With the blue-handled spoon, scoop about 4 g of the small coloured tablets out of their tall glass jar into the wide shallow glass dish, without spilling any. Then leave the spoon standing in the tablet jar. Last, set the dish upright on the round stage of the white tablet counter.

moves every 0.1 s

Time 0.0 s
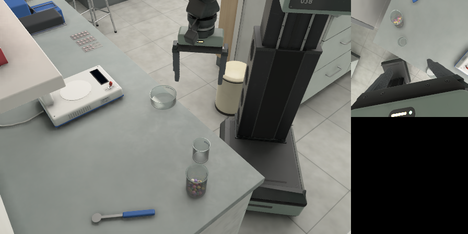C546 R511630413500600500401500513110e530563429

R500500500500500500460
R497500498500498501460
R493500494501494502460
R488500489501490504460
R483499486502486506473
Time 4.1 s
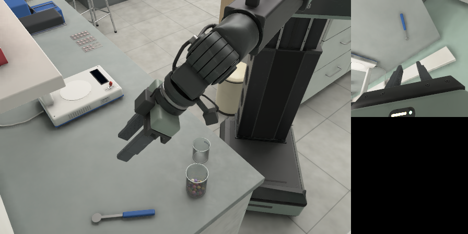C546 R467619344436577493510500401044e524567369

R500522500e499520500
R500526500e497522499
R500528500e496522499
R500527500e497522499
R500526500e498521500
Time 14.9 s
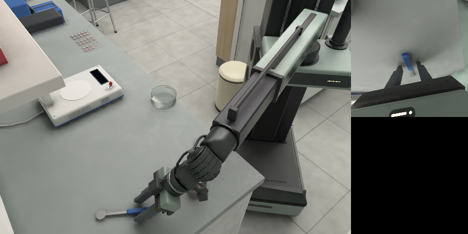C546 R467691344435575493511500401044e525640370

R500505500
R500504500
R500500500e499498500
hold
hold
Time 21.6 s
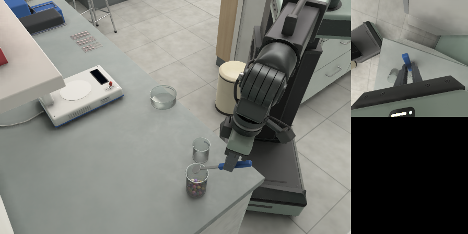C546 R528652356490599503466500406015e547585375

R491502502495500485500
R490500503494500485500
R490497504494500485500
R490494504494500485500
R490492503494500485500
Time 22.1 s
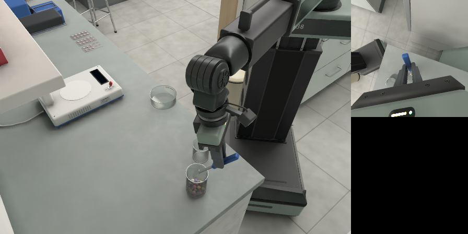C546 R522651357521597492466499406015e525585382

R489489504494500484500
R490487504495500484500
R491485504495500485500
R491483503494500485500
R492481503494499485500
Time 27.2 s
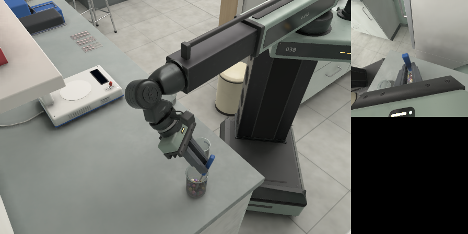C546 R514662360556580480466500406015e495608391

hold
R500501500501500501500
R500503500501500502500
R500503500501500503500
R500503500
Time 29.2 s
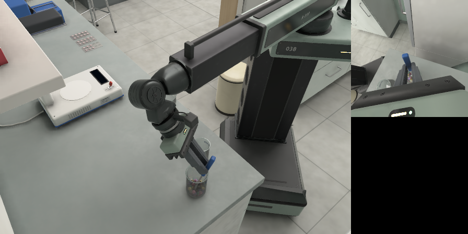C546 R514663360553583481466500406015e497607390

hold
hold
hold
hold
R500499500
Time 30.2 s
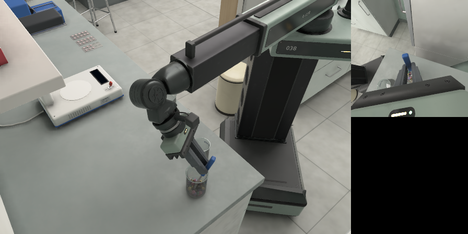C546 R514663360552584481466500406015e497607390

hold
hold
R500502501501500502500
R500504501501500503500
R499503501501500503500
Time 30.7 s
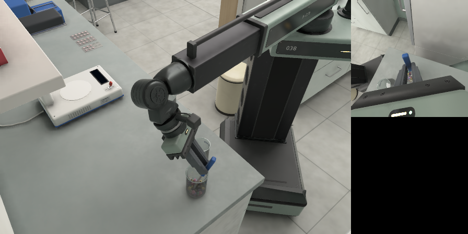C546 R514663360550585482466500406015e499607390

hold
hold
hold
hold
R500498500
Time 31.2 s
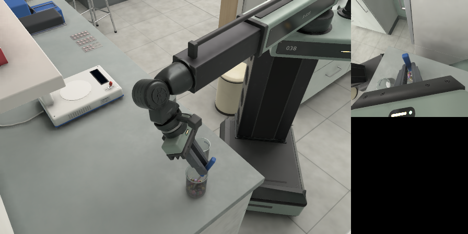C546 R514664360549585482466500406015e499607390

R500496500
hold
hold
hold
hold
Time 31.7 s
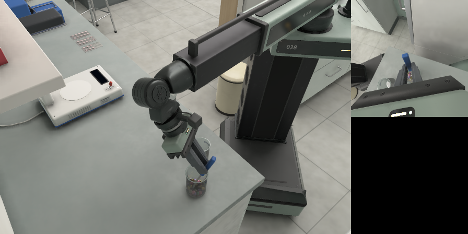C546 R514663360549586482466500406015e499605390

hold
R501501500500500501500
R501503500501500503500
R500504500501500503500
R500503499501500503500
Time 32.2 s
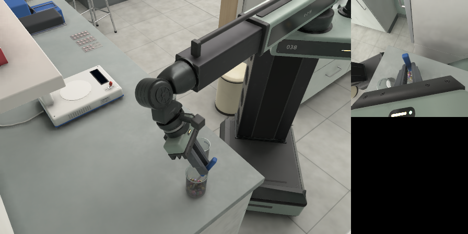C546 R514664360546587483466500406015e501605389

hold
hold
hold
hold
R500499500
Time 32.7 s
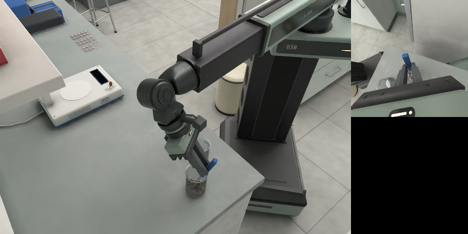C546 R514664360545588484466500406015e502605389

R500497500
hold
hold
hold
hold
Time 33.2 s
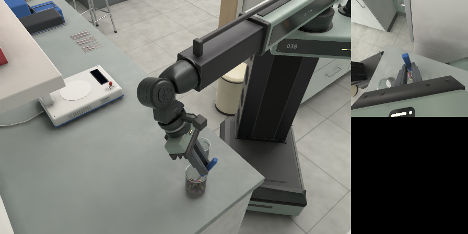C546 R514663360545588484466500406015e502605389

hold
R499502501501500502500
R498504501501500504500
R499503500
hold
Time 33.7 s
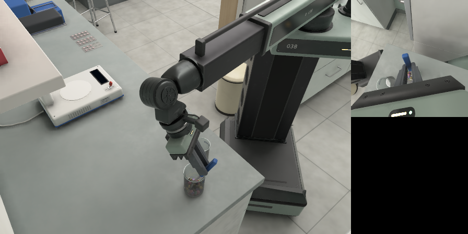C546 R514664360542589484466500406015e503605389

hold
hold
hold
R500498500
R500497500
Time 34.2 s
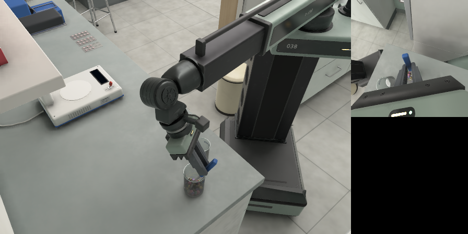C546 R514664360542589484466500406015e503604389

hold
hold
hold
hold
hold
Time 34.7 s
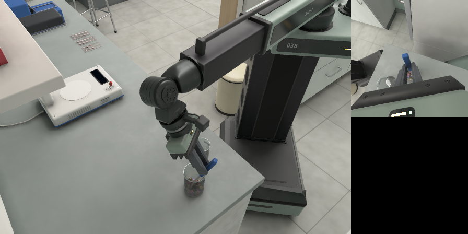C546 R514664360542589484466500406015e503604389

R499503501502500502500
R497505501502500504500
R498504500501500504500
hold
hold
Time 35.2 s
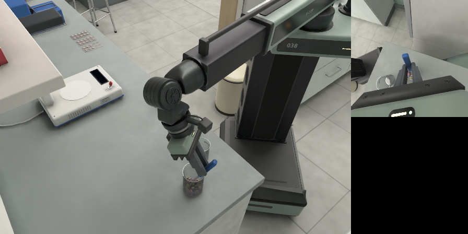C546 R513665361538591486466500406015e505604388

hold
R500500500
R500496500e499496500
R500489500e499489500
R500486501e499486500
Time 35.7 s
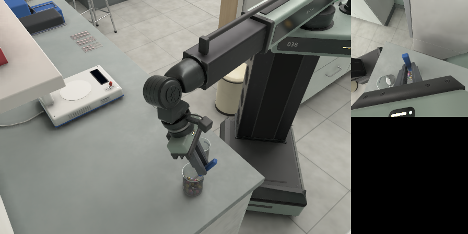C546 R513663360538591486466500406015e505602388

R500489501e499490500
hold
hold
hold
hold
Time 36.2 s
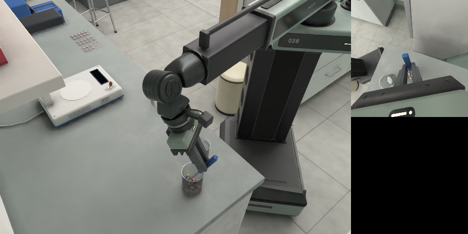C546 R513660361538592486466500406015e505599388

hold
hold
hold
R501503499502500503500
R502506499503500507500
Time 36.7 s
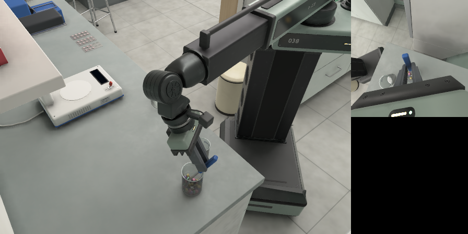C546 R513661361537592487466500406015e506599387

R502507499503500508500
R502505499502500507500
R501503499501500504500
hold
hold
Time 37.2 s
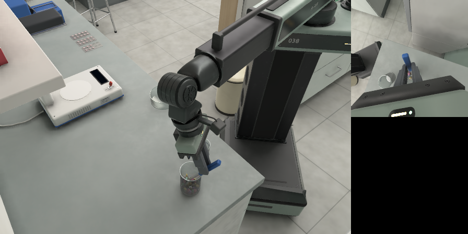C546 R514663360527596490466500406015e512599386

hold
R500498500
R500494500e500494500
R500491500e500491500
R500492500e500493499
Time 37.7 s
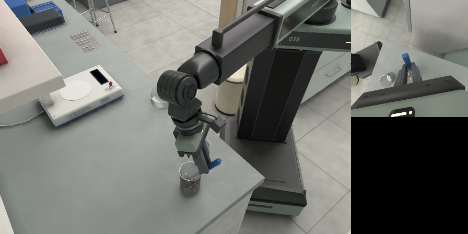C546 R514661360528596490466500406015e512597386

hold
hold
hold
hold
hold
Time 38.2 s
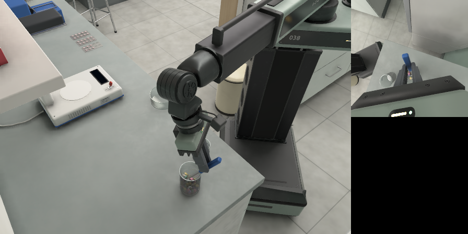C546 R514660360528596490466500406015e512596385

R502503500502501504500
R504505499503501508500
R506505498504500510500
R505505499504500510500
R505504498504500510500
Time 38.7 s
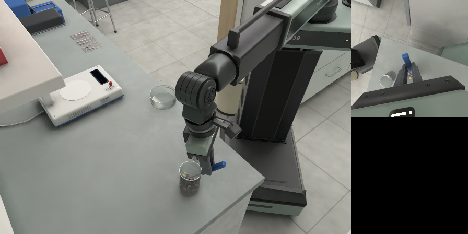C546 R516662359516598494465500406015e522596383

R506502498503500509500
R506501498503500508500
R504500499502500507500
R502500499
R501500500501500501500
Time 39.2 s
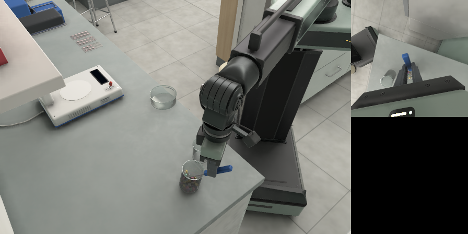C546 R519663359501600499465500406015e532596380

R500500500
hold
hold
R502500500501500504500
R504500499502500507500
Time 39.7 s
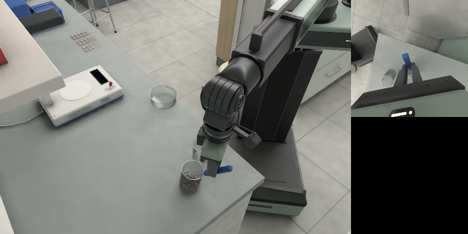C546 R519663359499600500465500406015e534596379

R505499498503499509500
R504498498503500508500
R504497498503500508500
R504497498503500508500
R504497499502499507500
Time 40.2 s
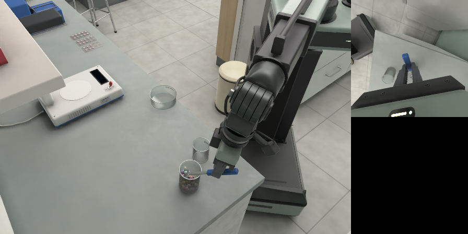C546 R522662357483598506466500406015e545596375

R503497499502500505500
R502498500501500503500
hold
hold
hold
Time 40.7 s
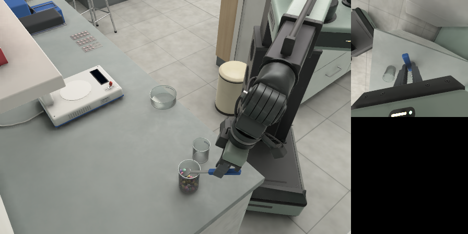C546 R523661357478597507466499406015e549596375

hold
hold
hold
hold
R502499500501500500500
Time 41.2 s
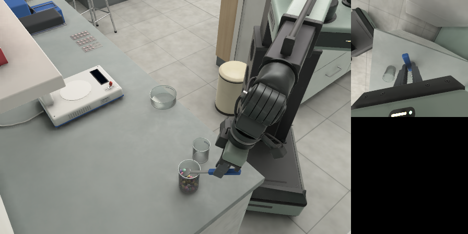C546 R523661357478597507466499406015e549596375

R504499501
R507498501501500503500
R508496500502500506500
R507495499503500507500
R505494499503500508500
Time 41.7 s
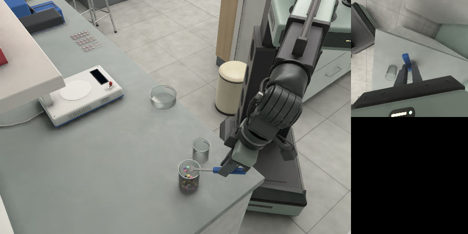C546 R526660358471595511466500406015e555596373

R503493499503500508500
R503493498503500508500
R502494498502500506500
R502495500502500504500
hold
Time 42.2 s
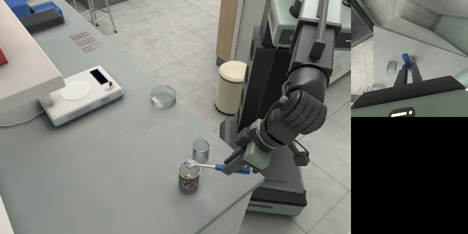C546 R527657357460590515466500406015e563596370

R500499500500500501500
hold
hold
R499500504500501500500
R498500508500502500500
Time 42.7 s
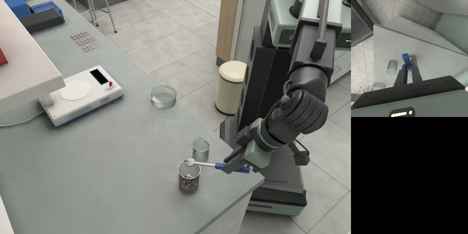C546 R527656358459590515466500406015e564596371

R496500513500503500500
R494500518500503500500
R492500523500504500500
R491500527500506500500
R490501531500507499500
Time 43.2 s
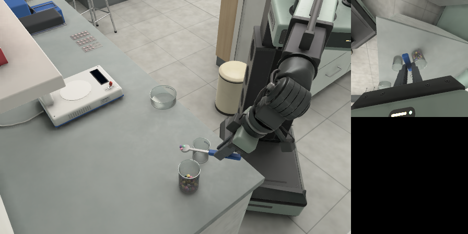C546 R523656368461590517459500409015e560596379

R488501535500507499500
R488500537500507500500
R488500537500508500500
R487500537501508500500
R487500536501507500500
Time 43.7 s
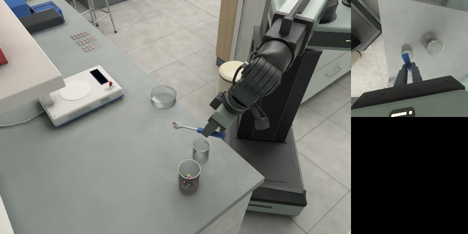C546 R516657388465591522446500416015e553596395

R488500536500507500500
R488500536500507500500
R487500536500507500500
R486501536500508500500
R487500536500508499500
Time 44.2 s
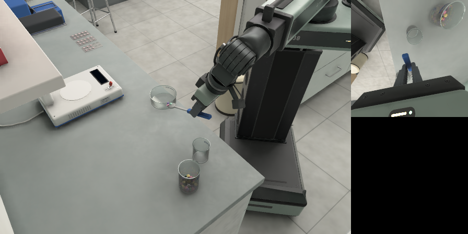C546 R508658410470592526434500425015e545596410

R487500535500507499500
R487500536500507500500
R487500535501507500500
R489500531501506500500
R490500528500505500500
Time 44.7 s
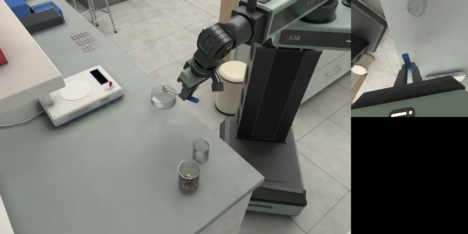C546 R501658429474592529425500434015e537596425

R492500523500505500500
R493499519500504500500
R494499514
R496500510500502500500
hold
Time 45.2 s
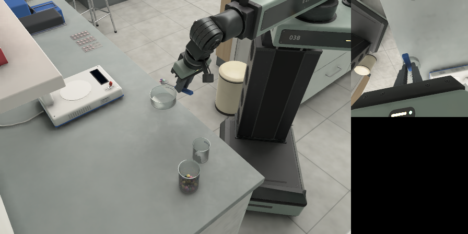C546 R498658437476592530422500438015e533596433

R500500501
hold
hold
R499503501498500499500
R498506502495500496500
R497508504491500493500
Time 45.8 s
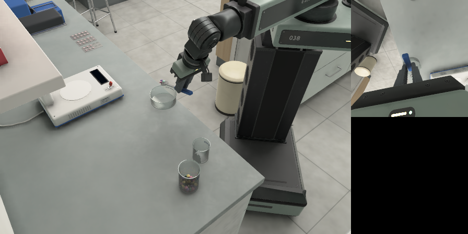C546 R498659437478593529421500438015e532596435

R496508505489500492500
R496507505489500492500
R496506505490500492500
R496505506490499492500
R496503506490499492500
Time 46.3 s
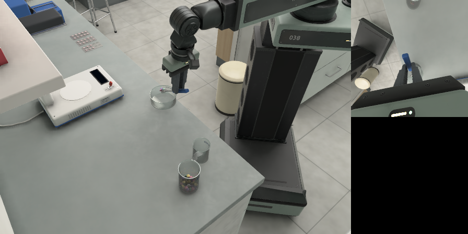C546 R496663440494600508422500438015e521596448

R496501506490500492500
R496499505490501493500
R496498505492500494500
R497499504494500496500
R499500502497500498500
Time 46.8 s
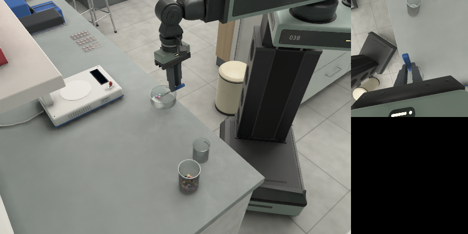C546 R494663443506599491421499438015e513596458

hold
R500499500
hold
hold
hold
R500498500
